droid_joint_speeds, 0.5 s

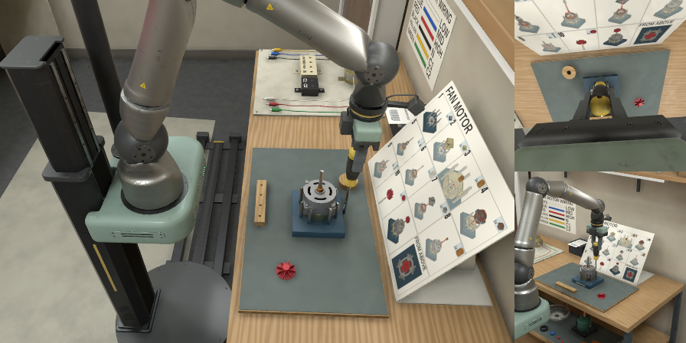R joints -18 17 -29 103 9 63 -14, 508 -50 198, -1 0 -100, 0 -100 0, 31. Torso joints 470. Base. Camera 342 -717 802, -5 72 -69, 100 5 -2

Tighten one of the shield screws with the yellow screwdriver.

[0.00, -0.04, 0.00, -0.14, -0.03, 0.17, 0.03, 0.80, 0.000, 0.000, 0.000, 0.000]
